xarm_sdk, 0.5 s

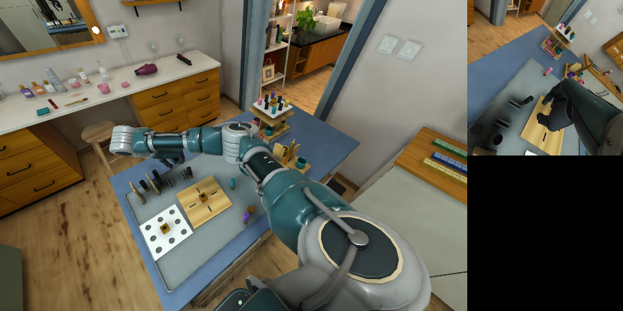R 630 -151 166, -1 -1 -100, -1 -100 1, 10, tips 15 29 124, 15 64 125, 6 43 74, -10 41 66, -21 39 60. Base. Head -39 48. Camera 159 -53 713, 50 -42 -76, -63 -78 2
arm.set_servo_cartesian([630.4, -151.4, 165.5, 179.5, 0.7, -0.3])
arm.set_gripper_position(86)
arm.move_thumb(14.7, 29.1, 124.0)
arm.move_index(15.2, 64.3, 125.3)
arm.move_middle(6.1, 43.4, 74.1)
arm.move_ring(-10.3, 40.5, 65.6)
arm.move_little(-21.3, 38.9, 59.5)
base.move(0.0, 0.0, 0.0)
head.move(-39.1, 47.9)

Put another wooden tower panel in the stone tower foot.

arm.set_servo_cartesian([672.9, -55.3, 155.2, 179.7, -0.1, -1.2])
arm.set_gripper_position(87)
arm.move_thumb(14.6, 29.2, 123.9)
arm.move_index(15.0, 64.0, 125.3)
arm.move_middle(6.0, 43.5, 74.4)
arm.move_ring(-10.3, 41.3, 65.5)
arm.move_little(-21.5, 39.6, 58.6)
base.move(0.0, -0.1, 0.0)
